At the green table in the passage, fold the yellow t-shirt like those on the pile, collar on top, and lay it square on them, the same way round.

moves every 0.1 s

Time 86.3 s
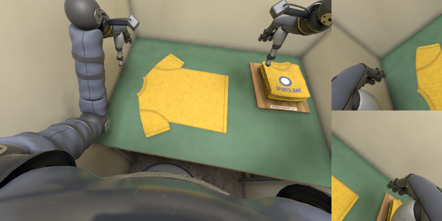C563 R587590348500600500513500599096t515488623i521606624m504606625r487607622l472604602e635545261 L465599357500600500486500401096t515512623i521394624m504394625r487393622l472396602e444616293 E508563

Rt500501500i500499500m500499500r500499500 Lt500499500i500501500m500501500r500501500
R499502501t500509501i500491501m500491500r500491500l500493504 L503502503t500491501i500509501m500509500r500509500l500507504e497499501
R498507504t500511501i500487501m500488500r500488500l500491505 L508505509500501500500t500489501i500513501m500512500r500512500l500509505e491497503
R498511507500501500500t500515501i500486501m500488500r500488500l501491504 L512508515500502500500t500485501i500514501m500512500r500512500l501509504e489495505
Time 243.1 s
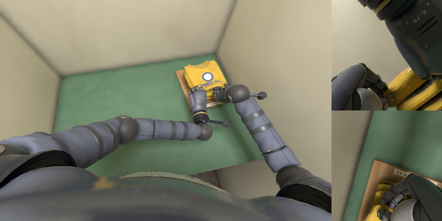C563 R577655358510531594498595469002t519541623i523558625m504557625r487552622l472554610e597620248 L542657348497566575502575434000t518453621i516437626m504447623r488448622l472447610e469616287 E507563

R500503496 L499504495
R500503496 L499504496
R500504496 L499503497
R501503497 L499503497
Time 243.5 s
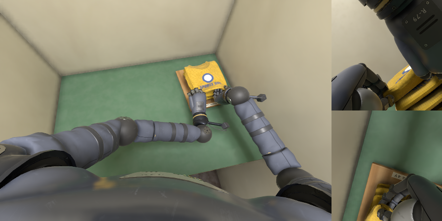C563 R577657356511532594498595468002t519541623i523558625m504557625r487552622l472554610e597621247 L542658347498566575502575434000t518453621i516437626m504447623r488448622l472447610e468617286 E507563

hold
hold
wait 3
Rt501531484r500499500 Lt501476486i504524491m501505498
Rt500522490i497486494m500494497r500502500l500502500 Lt500485492i504521492m501502499r500498500l500497500
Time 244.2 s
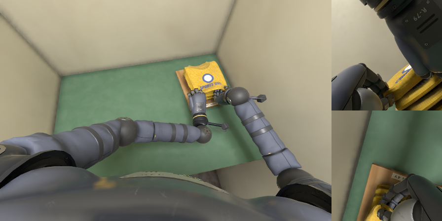C563 R577657356511532594498595468002t519541623i523558625m504557625r487552622l472554610e597621246 L542659347498566575502575434000t520453621i519436627m504447623r488448622l472447610e468617286 E507563

Rt497505498i498496498m500499499r500506500l500505500 Lt497502500i503510497m500496501r500494500l500495500
Rt497494501i499502500m500503500r500508500l500507500 Lt495513503i500504498m500492502r500492500l499491500
Rt497492501r501507500 L500500500500501500500t494514503m500492502r500493500l500494500
Rt498493501i500502500m500502500r501505500l500505500 Lt495512502i500502499m500494502l500495500
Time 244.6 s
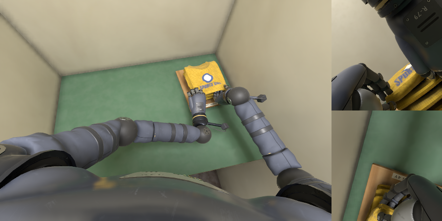C563 R577657356511532594498595468010t515534624i521560625m504560625r488561622l472561610e597621246 L542659347498566575501575434011t515466624i521440625m504440625r488440622l472438610e468617286 E507563

Rt498492500i500504500m500504500r500504500l500506500 L500499500t498509501i500497500m500495501r500495500l501495500
Rt500496500 Lt500504500m500497500
Rt500498500r500503500 L500499500t501500500
R499500500r500503500
Rt500497500i500504500m500505501r500507500l500504500 Lt500503500i500496500m500496500r500496500l500496500
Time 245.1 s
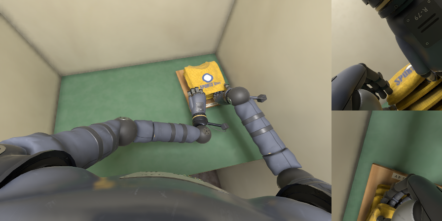C563 R577657356511532594498595468019t515529624i521563625m504563625r488563621l472566610e597621247 L542659347498566575501575434019t515470624i521437625m504436625r488436622l473434610e468617286 E507563

R500499499r500507500 L500499499i500496500
R500498497t500496500i500504500m500506501r499509500l500505500 L501499497t500504500i500496500m500496500r500496500l500496500
R501499495t500495500i500505500m500508500r499510500l500505500 L501499495t500505500i500494500m500495500r500495500l500495500
R502499494m500506500 L502498494
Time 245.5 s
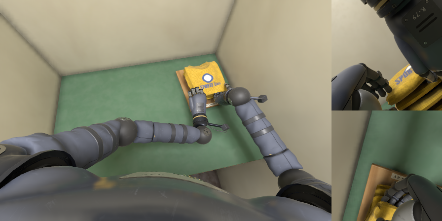C563 R578656355511532594498595468028t515525624i521568625m504570626r487571621l472571610e598620245 L543658345498566575501575434028t515474624i521432625m504431625r488431622l473429610e468617286 E507563

R502498493t500494500i500506500m500505500r500510501l500505500 L502499493t500506500i500494500m500494500r500494500l500494500
R502499492m500502500r500503501e501501492 L502500491m500497500r500496500l500496500
R502500489t501494500i500505500m500504500r501501500l500505500e501501489 L502500489t501506500i500495500m500495500r500495500l500495500
R502500486 L502500486
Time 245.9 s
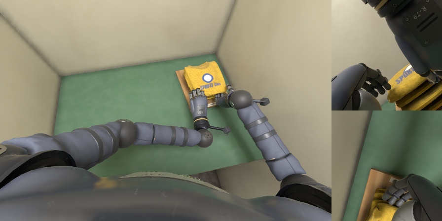C563 R578656351511532594498595468040t515519624i521575625m504575625r487578622l472577610e599621242 L543658342498566575501575434040t515480624i521426625m504426625r488425622l473423610e468618284 E507563

R502500484t500495500i500505500m500505500r500502500l500505500 L501500483t500505500i500495500m500495500r500495500l500495500
R501499482 L499499481e496508487
R500497480 L496498479
R497494479t500499500 L493497478t500501500
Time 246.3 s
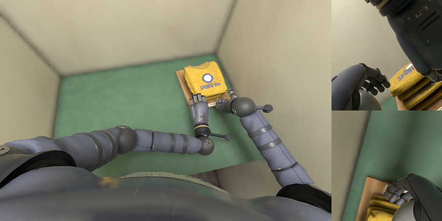C563 R579656343511532594498595468049t515515624i522579625m504579626r487580622l472581610e601620235 L543658333498566575501575434049t515485625i521421625m504421625r488420622l473418610e466621280 E507563

R495491479 L490495478e486509488
R494491481 L488495480e485511485
R495494489 L492497489e490507490
R498498497 L497499497
